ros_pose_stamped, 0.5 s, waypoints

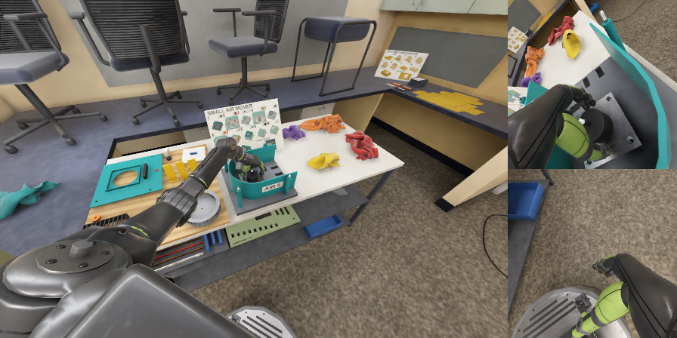R 141 -260 500, 16 70 -69, 54 -65 -53, 96, tips 15 -12 123, 21 106 124, 4 106 125, -13 107 122, -28 104 102. L 609 285 825, 0 1 -100, -72 69 1, 70, tips 15 -4 124, 24 -89 125, 7 -89 126, -10 -40 62, -22 -40 55. Base. Head 25 44. Camera 95 36 1427, 65 31 -70, 43 -90 0
right_pose: {position: {x: 0.1414, y: -0.2600, z: 0.5005}, orientation: {x: -0.890, y: -0.235, z: -0.182, w: 0.346}}
right_gripper: {position: 0.0960}
right_thumb: {thumb_x: 0.0150, thumb_y: -0.0121, thumb_z: 0.1230}
right_index: {index_x: 0.0211, index_y: 0.1057, index_z: 0.1242}
right_middle: {middle_x: 0.0040, middle_y: 0.1064, middle_z: 0.1253}
right_ring: {ring_x: -0.0125, ring_y: 0.1068, ring_z: 0.1216}
right_little: {little_x: -0.0281, little_y: 0.1044, little_z: 0.1022}
left_pose: {position: {x: 0.6090, y: 0.2854, z: 0.8246}, orientation: {x: -0.394, y: 0.919, z: 0.004, w: 0.003}}
left_gripper: {position: 0.0705}
left_thumb: {thumb_x: 0.0153, thumb_y: -0.0035, thumb_z: 0.1244}
left_index: {index_x: 0.0238, index_y: -0.0889, index_z: 0.1254}
left_middle: {middle_x: 0.0066, middle_y: -0.0892, middle_z: 0.1258}
left_ring: {ring_x: -0.0100, ring_y: -0.0405, ring_z: 0.0616}
left_little: {little_x: -0.0219, little_y: -0.0395, little_z: 0.0548}
base: {forward: 0.0000, left: 0.0000, turn_left: 0.000}
head: {pan: 0.444, tilt: 0.771}

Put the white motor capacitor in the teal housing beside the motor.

right_pose: {position: {x: 0.1417, y: -0.2599, z: 0.5005}, orientation: {x: -0.890, y: -0.235, z: -0.182, w: 0.346}}
right_thumb: {thumb_x: 0.0149, thumb_y: -0.0120, thumb_z: 0.1231}
right_index: {index_x: 0.0211, index_y: 0.1056, index_z: 0.1243}
right_middle: {middle_x: 0.0039, middle_y: 0.1063, middle_z: 0.1253}
right_ring: {ring_x: -0.0126, ring_y: 0.1067, ring_z: 0.1216}
right_little: {little_x: -0.0282, little_y: 0.1043, little_z: 0.1022}
left_pose: {position: {x: 0.6044, y: 0.2951, z: 0.8962}, orientation: {x: -0.394, y: 0.919, z: 0.005, w: 0.005}}
left_gripper: {position: 0.0552}
left_thumb: {thumb_x: 0.0152, thumb_y: -0.0140, thumb_z: 0.1244}
left_index: {index_x: 0.0237, index_y: -0.0791, index_z: 0.1254}
left_middle: {middle_x: 0.0065, middle_y: -0.0790, middle_z: 0.1248}
left_ring: {ring_x: -0.0100, ring_y: -0.0409, ring_z: 0.0654}
left_little: {little_x: -0.0208, little_y: -0.0390, little_z: 0.0593}
base: {forward: 0.0000, left: -0.0002, turn_left: 0.000}
